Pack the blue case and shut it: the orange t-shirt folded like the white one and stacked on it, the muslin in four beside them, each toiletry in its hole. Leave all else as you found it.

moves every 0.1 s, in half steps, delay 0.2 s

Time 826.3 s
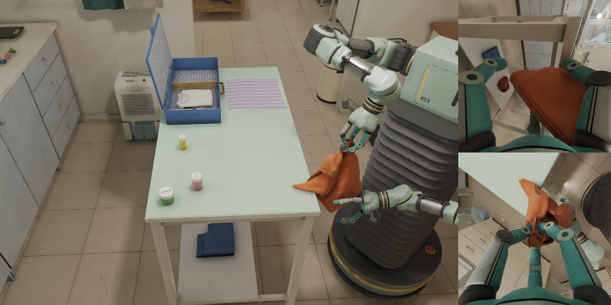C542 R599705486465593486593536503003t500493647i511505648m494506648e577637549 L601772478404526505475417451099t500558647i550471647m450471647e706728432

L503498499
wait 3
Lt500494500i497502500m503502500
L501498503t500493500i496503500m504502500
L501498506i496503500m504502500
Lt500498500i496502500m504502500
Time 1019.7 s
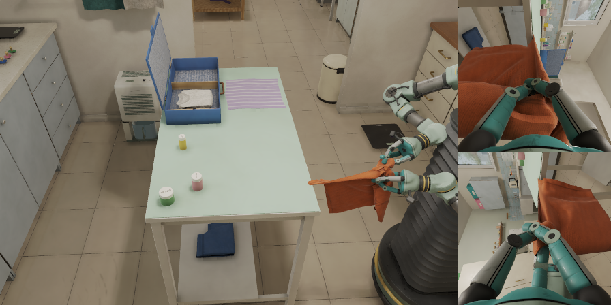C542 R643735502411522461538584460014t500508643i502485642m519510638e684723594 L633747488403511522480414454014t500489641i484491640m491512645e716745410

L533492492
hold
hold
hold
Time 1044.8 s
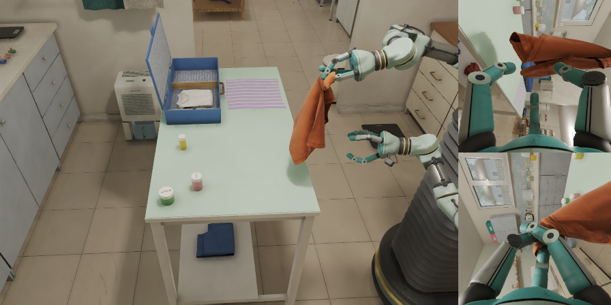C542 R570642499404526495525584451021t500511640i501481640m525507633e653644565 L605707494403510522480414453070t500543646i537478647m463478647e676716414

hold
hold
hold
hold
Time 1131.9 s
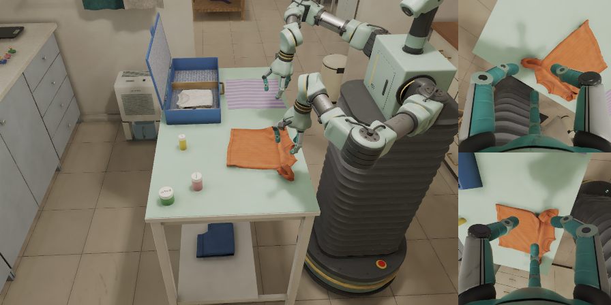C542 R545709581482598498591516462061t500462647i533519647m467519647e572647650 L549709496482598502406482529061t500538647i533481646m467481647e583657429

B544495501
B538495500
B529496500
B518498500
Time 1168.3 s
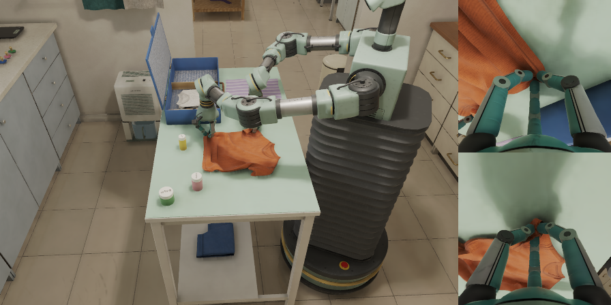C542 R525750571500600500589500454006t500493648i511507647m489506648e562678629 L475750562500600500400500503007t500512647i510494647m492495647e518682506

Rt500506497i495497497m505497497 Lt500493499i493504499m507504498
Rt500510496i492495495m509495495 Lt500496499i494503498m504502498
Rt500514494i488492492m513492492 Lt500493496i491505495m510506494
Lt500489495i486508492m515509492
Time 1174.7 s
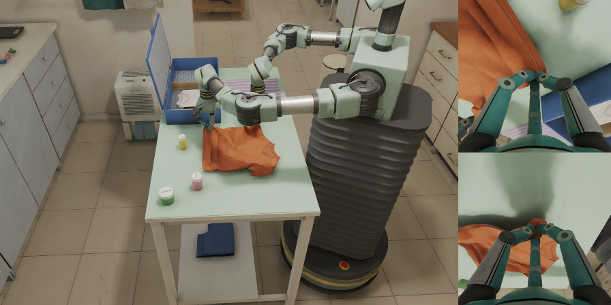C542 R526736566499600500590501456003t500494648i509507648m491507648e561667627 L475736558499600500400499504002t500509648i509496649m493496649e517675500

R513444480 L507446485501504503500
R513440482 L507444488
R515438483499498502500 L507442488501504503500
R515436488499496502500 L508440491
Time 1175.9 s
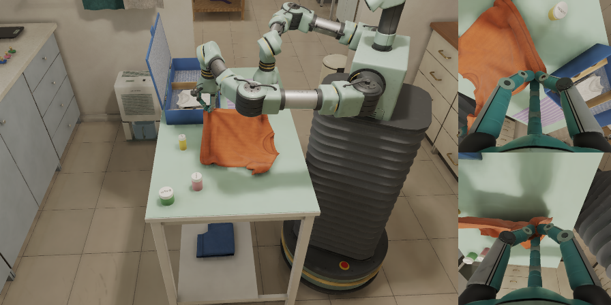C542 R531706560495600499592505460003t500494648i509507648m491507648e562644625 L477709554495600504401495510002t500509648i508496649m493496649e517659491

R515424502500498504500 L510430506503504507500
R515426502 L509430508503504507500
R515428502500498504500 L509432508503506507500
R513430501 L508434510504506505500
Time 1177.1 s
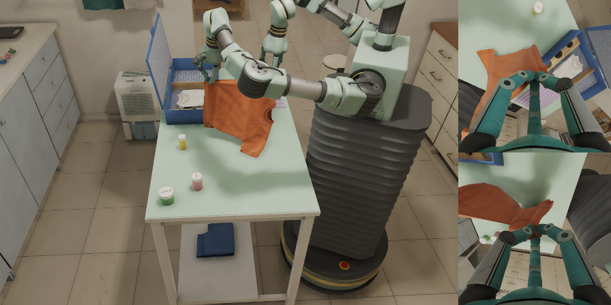C542 R536674561487599499592511462003t500494648i509507648m491507648e572621626 L480679558487598511403485517001t500509648i508496649m493496649e520642492

R509456515 L506458518504504505500
R508460517500500504500 L506462518503504507500
R508464517 L507464516
R508468514 L505468515502502504500
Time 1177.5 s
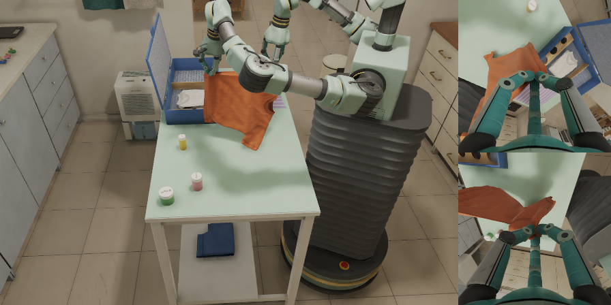C542 R537666564485599498592513462003t500494648i509507648m491507648e575617628 L480672561485598514403482518001t500509648i508496649m493496649e521638494

R507470511499500502500 L506472513502502504500
R506478509499500502500 L504480509
L504488505
hold
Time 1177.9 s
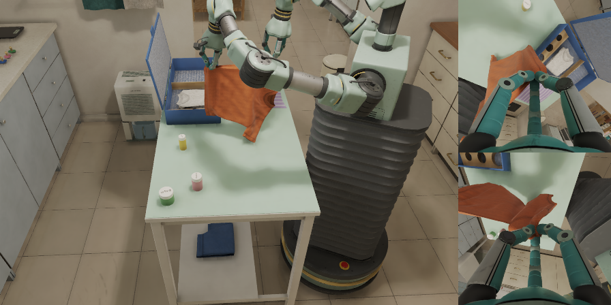C542 R538661566483599498592515463003t500494648i509507648m491507648e577614630 L480667563483597515404480519001t500509648i508496649m493496649e521635496

hold
hold
hold
hold
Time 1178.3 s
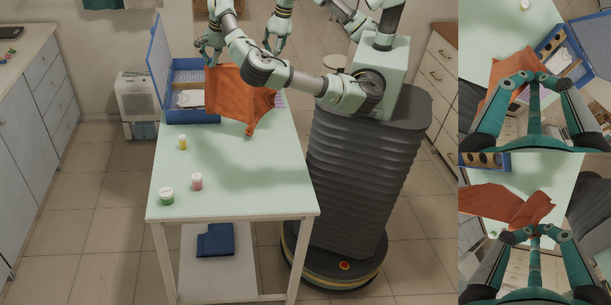C542 R538660566483599497592515463003t500494648i509507648m491507648e578613630 L480666563482597516404479519001t500509648i508496649m493496649e522635496

hold
hold
hold
hold
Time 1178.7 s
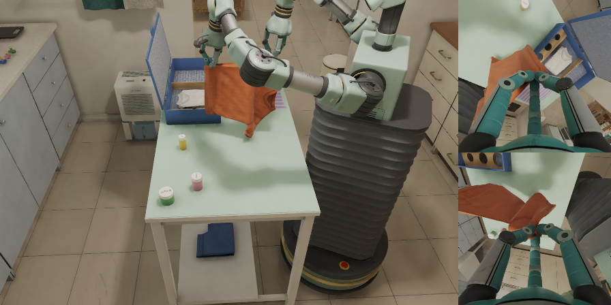C542 R538660566483599498592515463003t500494648i509507648m491507648e578613630 L480666563482597516404479519001t500509648i508496649m493496649e522635496

hold
hold
hold
hold
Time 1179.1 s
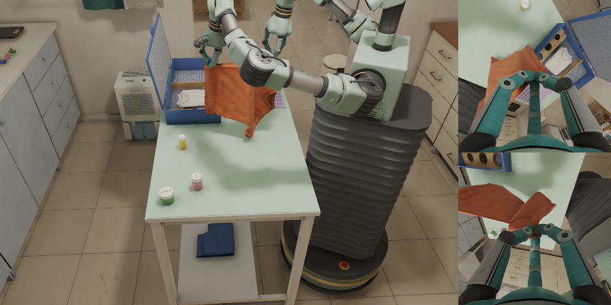C542 R538660566483599498592515463003t500494648i509507648m491507648e578613630 L480666563482597516404479519001t500509648i508496649m493496649e522635496

hold
hold
hold
hold
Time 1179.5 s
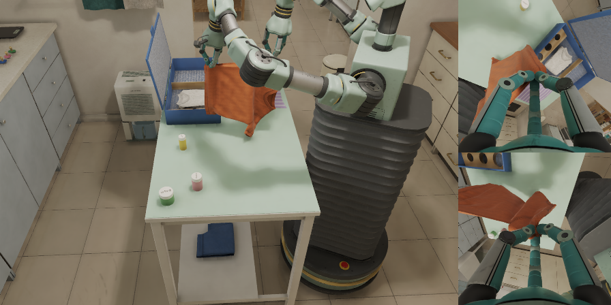C542 R538660566483599498592515463003t500494648i509507648m491507648e578613630 L480666563482597516404479519001t500509648i508496649m493496649e522635496

hold
hold
hold
hold
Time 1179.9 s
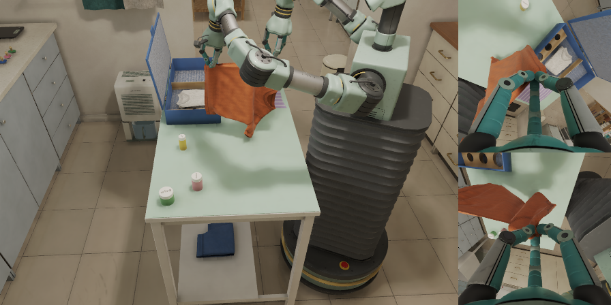C542 R538660566483599498592515463003t500494648i509507648m491507648e578613630 L480666563482597516404479519001t500509648i508496649m493496649e522635496

R508498510 L511496509
R514498518 L515496517
R521496527 L521496527
R527496533 L525498532
R529494537 L529498537
R531496541 L533498542498500499500
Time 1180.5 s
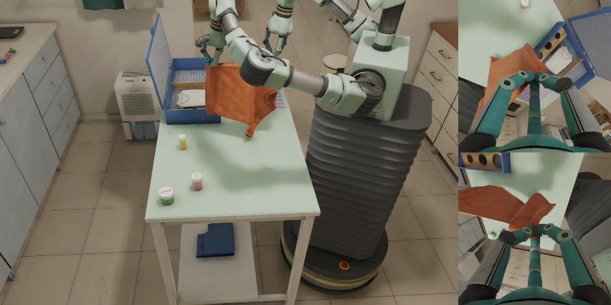C542 R539660568483599498592515463003t500494648i509507648m491507648e579613632 L482666565482597516404479519001t500509648i508496649m493496649e522634497

R535496543 L534496544
R537496547 L535496546
R538496549 L538496549499500497500
R539494550 L539496550
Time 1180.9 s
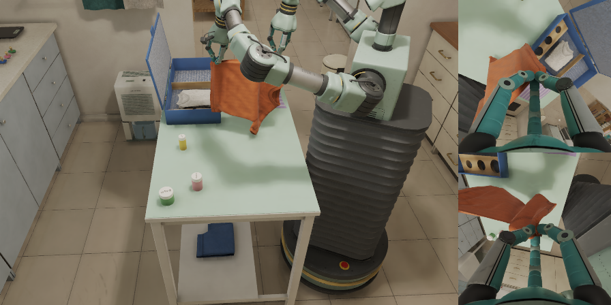C542 R544660575483598497591515462003t500494648i509507648m491507648e583613639 L486666572482597515404479519001t500509648i508496649m493496649e522633501

R539494550 L540498553
R539496550 L539498550
R539496550 L538498549
R538496549 L536496548498500499500
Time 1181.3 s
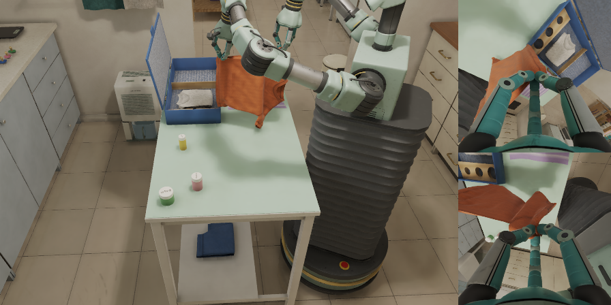C542 R549659583483598497591515462003t500494648i509507648m491507648e588613647 L492666580483597515404481519001t500509648i508496649m493496649e523631508

R537496547 L535498546
R534496544 L535498543
R531496541 L532498539
R530496535 L528496534
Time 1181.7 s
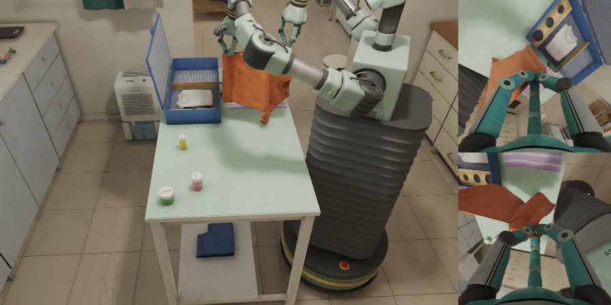C542 R555659591483598497591515462003t500494648i509507648m491507648e594613655 L498666588484598514404481520001t500509648i508496649m493496649e524630514

R526496530 L524496529
R522496525 L522498525
L515498517
hold
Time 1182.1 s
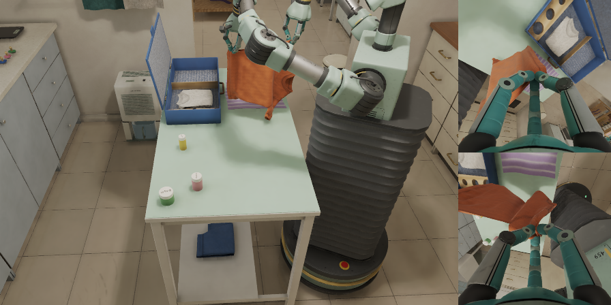C542 R560659597483598497591515463003t500494648i509507648m491507648e600614660 L502666594484598514404481519001t500509648i508496649m493496649e526629520

R504498500
hold
hold
hold
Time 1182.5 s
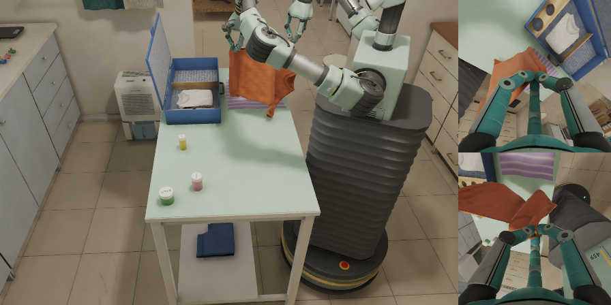C542 R561659600483598497592515463003t500494648i509507648m491507648e602614662 L504666596484598514404481519001t500509648i508496649m493496649e526628522

hold
hold
R502496497 L500498496
hold
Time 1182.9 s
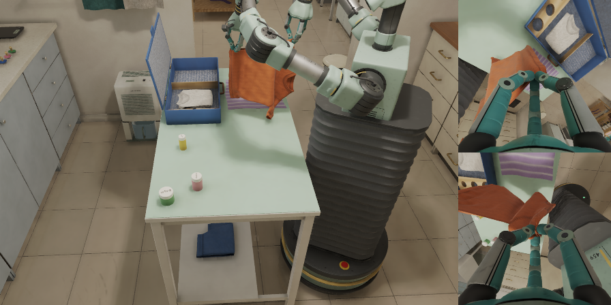C542 R562659599483599497592515463003t500494648i509507648m491507648e602614662 L504666596484598514404481519001t500509648i508496649m493496649e526628522

hold
hold
R502498497
hold
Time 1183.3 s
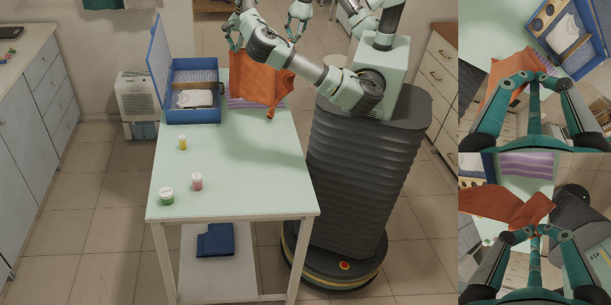C542 R561659599483599497592515462003t500494648i509507648m491507648e602614662 L504666596484598514404481519001t500509648i508496649m493496649e526629521

hold
hold
hold
hold
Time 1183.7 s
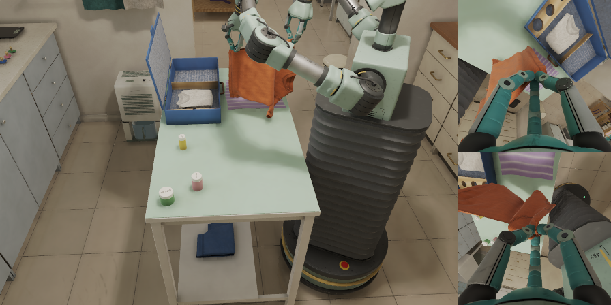C542 R561659599483599497592515462003t500494648i509507648m491507648e602614662 L504666596484598514404481519001t500509648i508496649m493496649e526629521

hold
hold
hold
hold
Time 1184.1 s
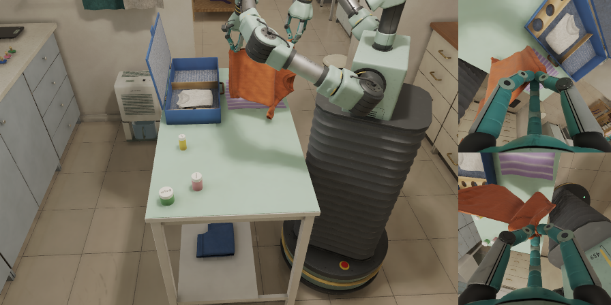C542 R561659599483599497592515462003t500494648i509507648m491507648e602614662 L504666596484598514404481519001t500509648i508496649m493496649e526629521

R501504498 L504504498498500499500
R501510498 L504510498
R502518497 L502516497
R504520498 L501518498
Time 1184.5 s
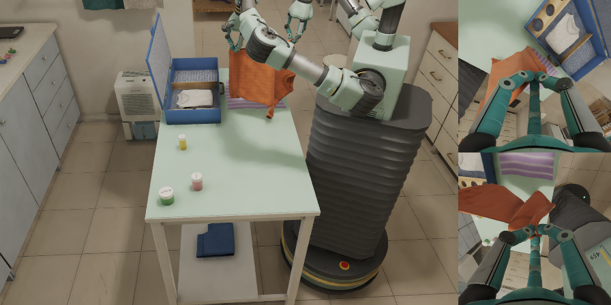C542 R561659599483599497592515463003t500494648i509507648m491507648e602614662 L504666596484598514404482519001t500509648i508496649m493496649e526629521

R504522498 L502520497
R504522498501500498500 L502520497
R502522497 L502520497498500499500
R502522497 L502520497
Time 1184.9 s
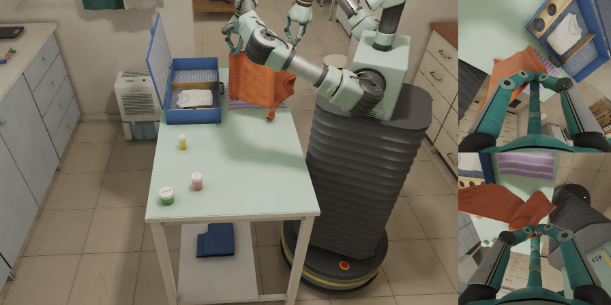C542 R561662599483599497592515463003t500494648i509507648m491507648e600616663 L504670596485598513404482520001t500509648i508496649m493496649e526630521

R502524497 L502522497499500497500
R502524497 L502522497
R503524495 L503522495
R501524494501500498500 L503520495498500499500
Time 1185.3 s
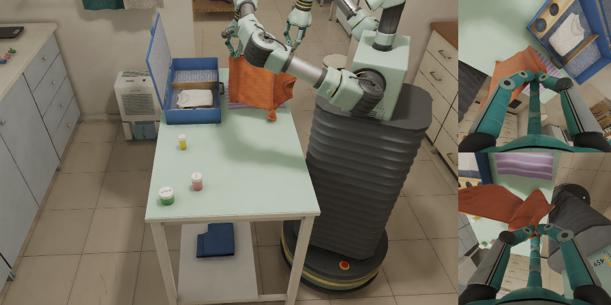C542 R561666599484599498592514463003t500494648i509507648m491507648e599619663 L504673596485598513403483520001t500509648i508496649m493496649e525633521

R501522494 L501520494
R501522494 L501520494498500499500
R503520492498500499500 L503520492
R504520490 L502518489498500499500
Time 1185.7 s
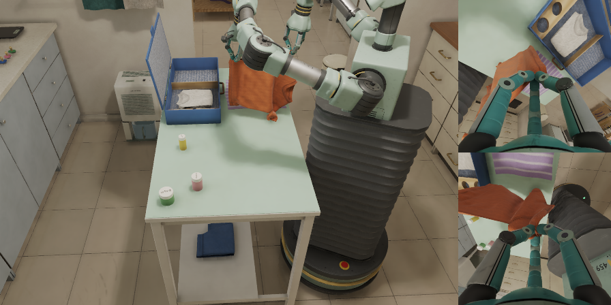C542 R561671598485599498592514463003t500494648i509507648m491507648e597621663 L504677595486598512403484520001t500509648i508496649m493496649e524635520

R503518483497500498500 L501516484
R503516476497500498500 L500514477498500499500
R501516465495500497500 L501512468499500497500
R501514456 L500512458
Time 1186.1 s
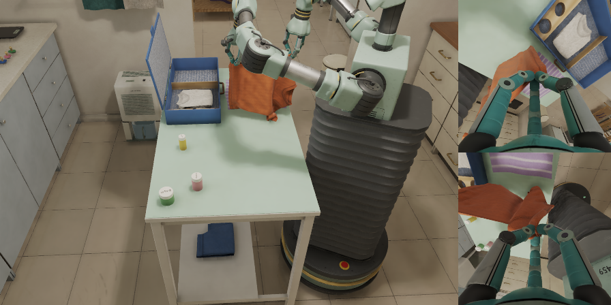C542 R562674597485599497592513462003t500494648i509507648m491507648e595623663 L504681594487598511403485520001t500509648i508496649m493496649e523637519

R500514448496500500500 L501512449499500497500
R499514441496500500500 L501512442
R500514436494500499500 L500510436498500499500
R500514432494500499500 L499510433498500499500
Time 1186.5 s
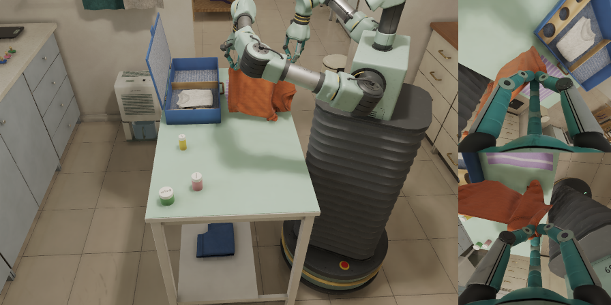C542 R561677591487599495592510462003t500494648i509507648m491507648e591624660 L504683588488599511403486520001t500509648i508496649m493496649e521639513

R500514429494500499500e453516454 L499512433497500498500
R498516431494500499500 L498514435
R498518435492500497500 L499516438497500498500
R499522438492500497500 L498518440
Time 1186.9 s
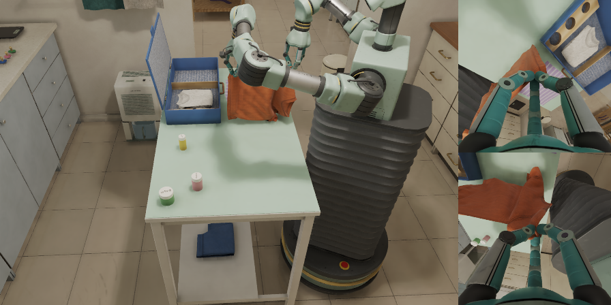C542 R561680580488599492592508462003t500494648i509507648m491507648e584625653 L503685578489599510403487520001t500509648i508496649m493496649e520640504

R498524440489500498500 L498520442497500498500
R498526440487498499500 L495522443497500498500
R497530441487498499500 L495522443495500497500
R495532440487500499500 L494524442
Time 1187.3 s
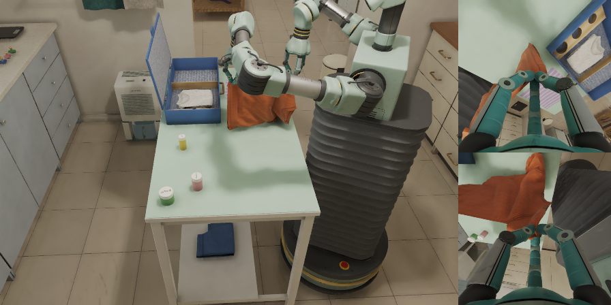C542 R560684570489599488592506461003t500494648i509507648m491507648e577628646 L502689568490599509403488520001t500509648i508496649m493496649e519643494

R495534440487500499500 L494526442494500499500
R493534439487500499500 L493528439
R493534439487500499500 L493530439494500499500
R493536439485500498500 L492530441
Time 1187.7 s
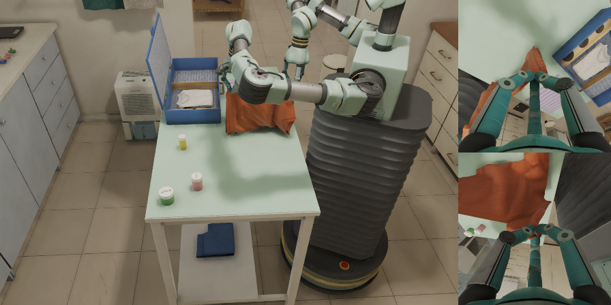C542 R559689560490598481592502462003t500494648i509507648m491507648e571634640 L501693558491599507403490520001t500509648i508496649m493496649e520646486

R492536441485500498500 L493530444494500499500
R494538442485500498500 L493530444494500499500
R493536444487500499500 L493532446
R494536445487500499500e476570471 L492532445497500498500
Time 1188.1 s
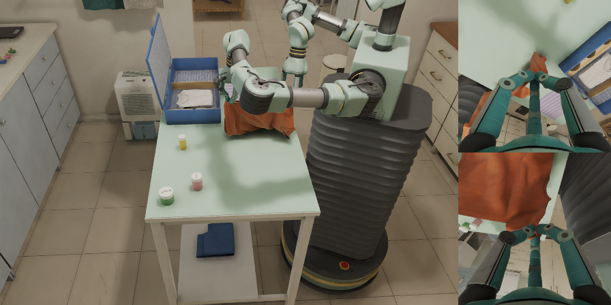C542 R557695549491596473592498462003t500494648i509507648m491507648e566642634 L499698548492600504403491521001t500509648i508496649m493496649e521649479

R492536445485498498500e479572473 L492532445497500498500
R493538446484498499500e483574475 L492532448496500500500
R492538448484500499500e486574477 L492534448494500499500
R491538450484500499500e488574474 L491534450
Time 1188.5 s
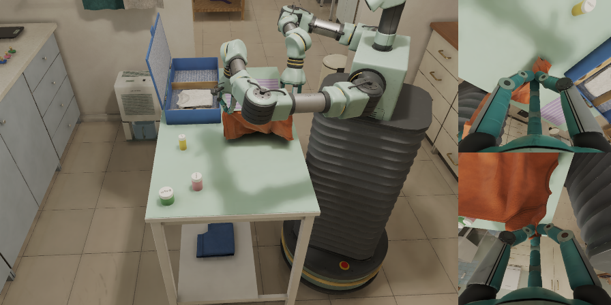C542 R555702540493594466592493462003t500494648i509507648m491507648e562651629 L497704539493600502402493521001t500509648i508496649m493496649e522653472

R491536450485500498500 L491534450494500499500
R490538451485500498500 L490534451
R492538453485500498500 L492534453496500500500
R492538453484500499500 L491534454
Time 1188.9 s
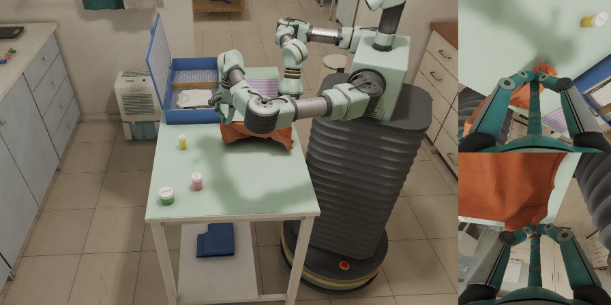C542 R553708531494591458592489463003t500494648i509507648m491507648e560663625 L495710531494600499402494521001t500509648i508496649m493496649e524657466

R494536454486500500500 L493532455497500498500
R493536455486500500500 L491532457497500498500
R494534456487500499500 L493532458496500500500
R496534457487498499500t500512494 L495530459496500500500
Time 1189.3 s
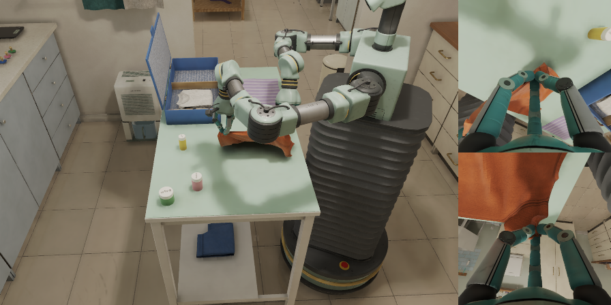C542 R551715523495587451592485465003t500494648i509507648m491507648e559673621 L493716523494600497402495521001t500509648i508496649m493496649e526662461

R496532457487498499500 L497528460496500500500
R497532460488500500500 L496528462
R497530460489500498500 L496526465497498498500
R497530463491500499500 L498526466
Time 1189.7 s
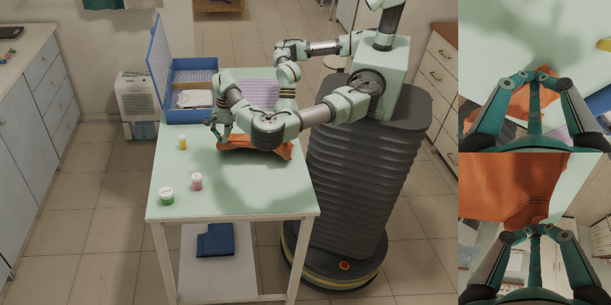C542 R550720515496583444592482467003t500494648i509507648m491507648e560683616 L492722516495600494402496521001t500509648i508496649m493496649e528665457

R497528463491500499500 L498524466496500500500
R499526464491500499500 L498524466
R500526467491500499500 L498524468496500500500
R498526468491500499500 L497522470
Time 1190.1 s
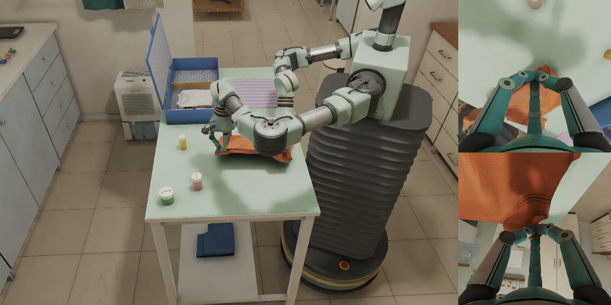C542 R549726508497580440592479468003t500494648i509507648m491507648e561690612 L491727510496600493402498521001t500509648i508496649m493496649e530667454

R500524469 L498522473
R500522469493498500500 L498520473498500499500
R500522469494498499500 L500518474
R501522472493500500500e515538476 L501518475498500499500
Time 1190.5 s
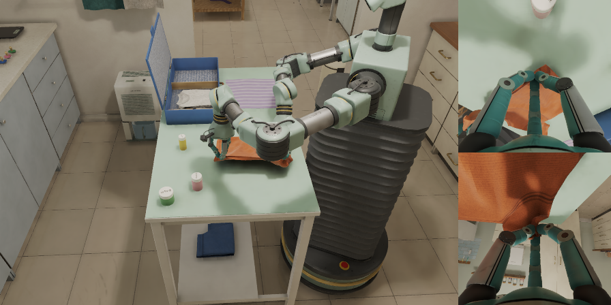C542 R548730503498577436592477469003t500494648i509507648m491507648e563696608 L490731504497600491402499521001t500509648i508496649m493496649e531670451

R500520474494500499500 L500516477497500501500
R500518477493500500500 L499516478497500501500
R500516477494500499500 L500514481
R501516479494500499500 L500514481498500499500
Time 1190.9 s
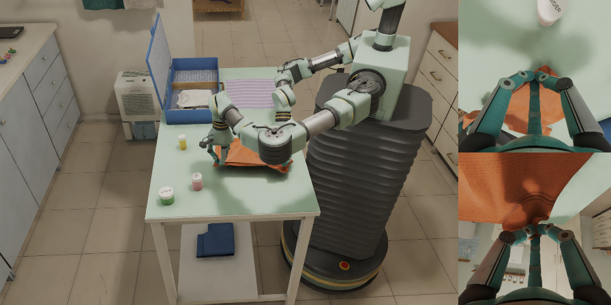C542 R548734498499575434592476470003t500494648i509507648m491507648e565701604 L490735500497599490402499521001t500509648i508496649m493496649e533671449

R501516479494500499500 L499512483498500499500
R502514482 L501512484
R503508488 L502508489498500499500
hold
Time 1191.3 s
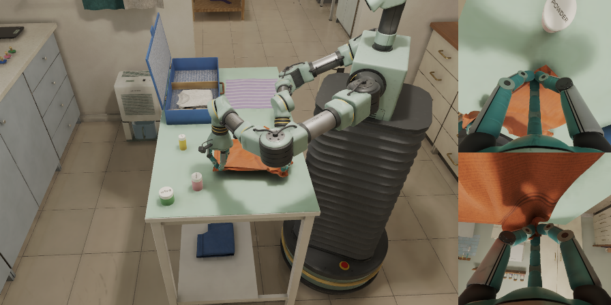C542 R547737494499573431592474471003t500494648i509507648m491507648e567705601 L489737497498599489402500521001t500509648i508496649m493496649e534673448

R504498498499500502500
R503498499
hold
hold
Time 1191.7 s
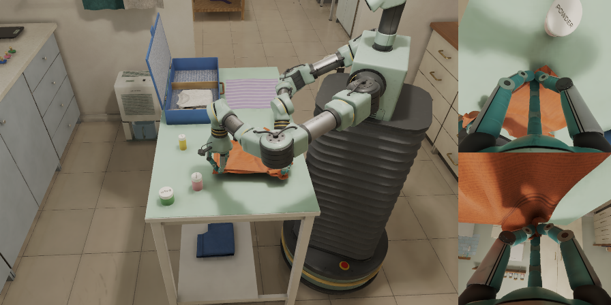C542 R547739492499572430592473472003t500494648i509507648m491507648e567707600 L489739495498599489402501521001t500509648i508496649m493496649e534673447

hold
hold
R502496504 L502494504
hold
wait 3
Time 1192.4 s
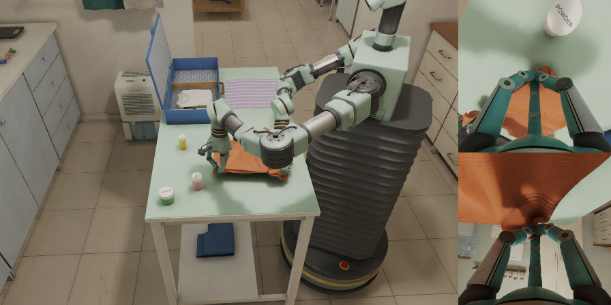C542 R547739492499572430592474472003t500494648i509507648m491507648e567707600 L489739495498599489402501521001t500509648i508496649m493496649e534673448

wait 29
R503492507 L502494504497500501500
R504488512503500499500 L503492507494500501500
R503484518 L502490508493500500500
R503482521504500500500 L503490511491500499500
R501480524504500500500 L503492511489500498500
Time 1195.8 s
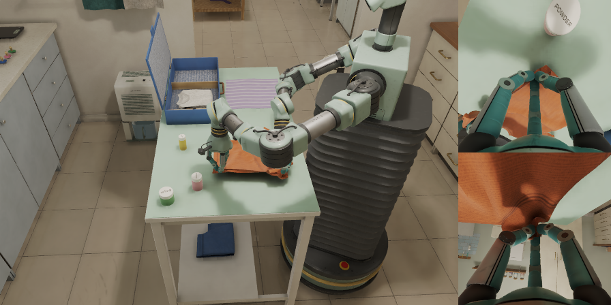C542 R547738493499572430592474472003t500494648i509507648m491507648e567706601 L489738496498599487402501521001t500509648i508496649m493496649e534673448

R503480525506500501500 L501492513488500500500
R502482527506500501500 L501492513488500500500
R501486529507500500500 L502492515486500500500
R502490532507500500500 L501494517484500499500
